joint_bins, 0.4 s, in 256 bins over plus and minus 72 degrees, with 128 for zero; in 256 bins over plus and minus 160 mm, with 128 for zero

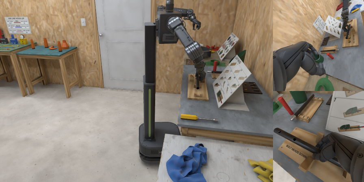R joints 31 68 -87 123 26 -28 103, 297 -139 952, -29 66 -69, 90 -6 -44, 16, tips 13 23 104, 17 52 105, 4 51 105, -10 49 102, -23 50 92. L joints 50 105 -54 115 -39 55 115, 382 361 1252, 10 -18 -98, -49 85 -21, 18, tips 14 -18 91, 14 -61 92, 5 -37 62, -8 -34 55, -18 -32 50. Torso joints 926. Base. Camera -189 -1734 1595, -2 90 -43, 100 1 -3

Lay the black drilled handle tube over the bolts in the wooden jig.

128 127 128 128 128 124 128 3 128 128 128 128 128 128 128 128 128 128 128 128 128 128 128 128 128 128 128 128 128 128 59 128 128 128 128 128 128 128 128 128 128 128 128 128 128 128 128 128 128 128
